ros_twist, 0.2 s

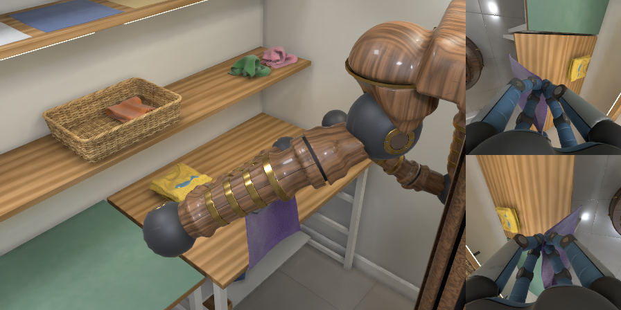R 520 -100 302, 52 0 -86, -55 77 -33, 2, tips 0 -10 180, 10 4 179, 0 12 181, -11 -2 183. L 520 126 309, 50 0 -87, 60 72 35, 0, tips 0 6 181, 12 -4 178, 2 -13 183, -11 -3 181. Base. Camera -210 918 1196, 59 -59 -55, -72 -69 -3

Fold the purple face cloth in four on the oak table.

right_twist: {linear: {x: -0.045, y: 0.001, z: -0.002}, angular: {x: -0.12, y: 0.14, z: 0.19}}
right_gripper: {position: 0.000}
right_thumb: {thumb_x: 0.000, thumb_y: 0.000, thumb_z: 0.000}
right_index: {index_x: 0.000, index_y: 0.000, index_z: 0.000}
right_middle: {middle_x: 0.000, middle_y: 0.000, middle_z: 0.000}
right_ring: {ring_x: 0.000, ring_y: 0.000, ring_z: 0.000}
left_twist: {linear: {x: -0.039, y: 0.002, z: -0.023}, angular: {x: 0.03, y: 0.08, z: -0.07}}
left_gripper: {position: 0.000}
left_thumb: {thumb_x: 0.000, thumb_y: 0.000, thumb_z: 0.000}
left_index: {index_x: 0.000, index_y: 0.000, index_z: 0.000}
left_middle: {middle_x: 0.000, middle_y: 0.000, middle_z: 0.000}
left_ring: {ring_x: 0.000, ring_y: 0.000, ring_z: 0.000}
cmd_vel: {linear: {x: 0.000, y: 0.000}, angular: {z: 0.00}}
